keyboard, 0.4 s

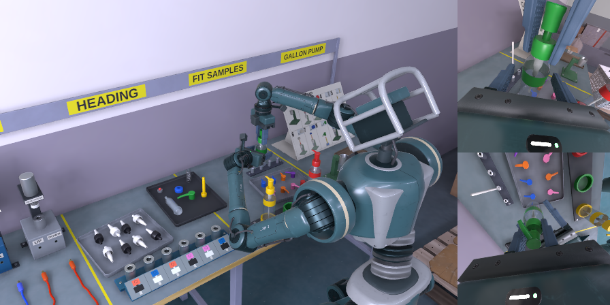R 137 811 1460, 0 100 -1, 47 -1 -88, 31. L 137 867 1461, 55 24 80, 83 0 -56, 76. Base. Camera 1052, 0 51 86, 100 0 0

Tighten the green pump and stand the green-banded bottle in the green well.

R> d24 f8 w6 q3 x6 L> a33 r9 s34
